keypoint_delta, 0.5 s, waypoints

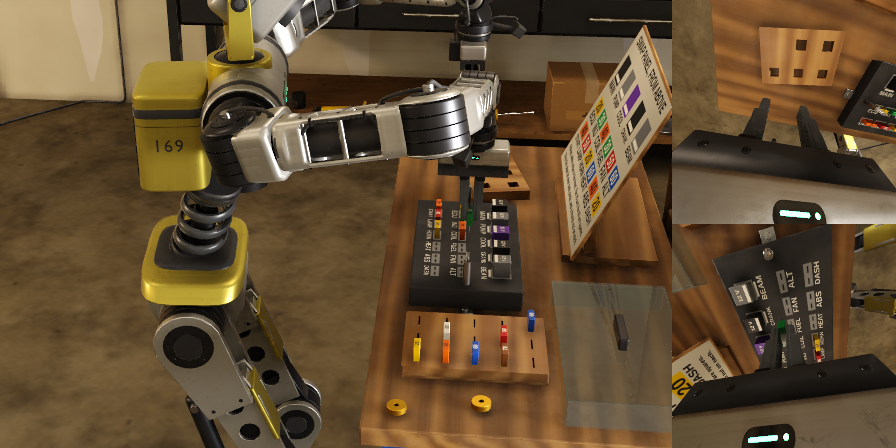R 216 794 1589, 0 100 0, -99 0 11, 8. L 257 745 1986, 0 100 0, -11 0 -99, 39. Base. Camera 913, 0 46 89, 100 0 0

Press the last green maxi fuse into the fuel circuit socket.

R493545530493500501508500500 L500500500 B500500500
